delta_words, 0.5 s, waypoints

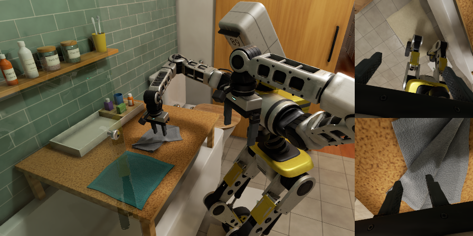R -112 622 979, 8 98 18, -90 0 44, 42. L 161 374 581, 0 100 0, -35 0 94, 110. Base. Camera 689, -2 49 87, 100 4 0

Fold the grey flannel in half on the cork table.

R right 93 down 8 away 28 tipaway 5 tipright 3 L right 0 tipaway 0 B500500500
